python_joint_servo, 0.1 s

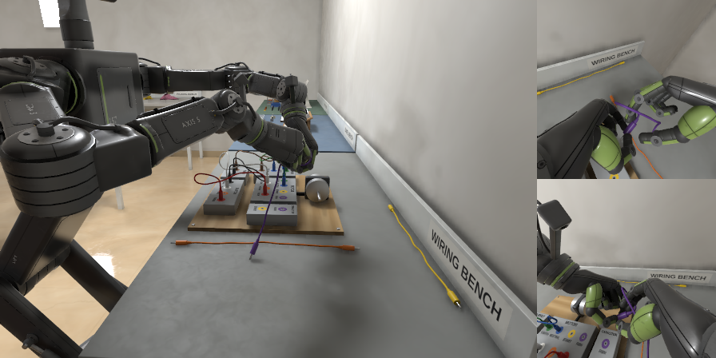R joints 70 50 -72 117 50 -47 91, 515 -61 200, 7 69 -72, 100 -6 5, 22, tips 15 29 124, 24 65 125, 7 66 126, -10 40 66, -21 39 60. L joints 89 24 -94 80 107 -52 49, 514 -43 166, -50 -49 -72, -87 33 38, 0, tips 19 -37 106, 18 -59 108, 7 -45 63, -10 -43 56, -22 -42 51. Torso joints 415. Base. Camera 518 -798 407, -6 94 -33, 100 6 0
right.servo_j([1.222, 0.879, -1.263, 2.034, 0.873, -0.824, 1.593])
right.gripper.move(0.022)
right.move_thumb(0.015, 0.029, 0.124)
right.move_index(0.024, 0.065, 0.125)
right.move_middle(0.007, 0.066, 0.126)
right.move_ring(-0.010, 0.040, 0.066)
right.move_little(-0.021, 0.039, 0.060)
left.servo_j([1.562, 0.420, -1.634, 1.398, 1.861, -0.913, 0.861])
left.gripper.move(0.000)
left.move_thumb(0.019, -0.037, 0.106)
left.move_index(0.018, -0.059, 0.108)
left.move_middle(0.007, -0.045, 0.063)
left.move_ring(-0.010, -0.043, 0.056)
left.move_little(-0.022, -0.042, 0.051)
torso.move(0.415)
base.move(0.000, 0.000, 0.000)

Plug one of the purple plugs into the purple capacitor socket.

right.servo_j([1.222, 0.878, -1.264, 2.032, 0.875, -0.823, 1.592])
right.move_index(0.023, 0.065, 0.125)
right.move_middle(0.006, 0.065, 0.125)
left.servo_j([1.562, 0.421, -1.633, 1.398, 1.862, -0.912, 0.859])
left.move_thumb(0.019, -0.045, 0.102)
left.move_index(0.020, -0.049, 0.102)
left.move_middle(0.007, -0.044, 0.063)
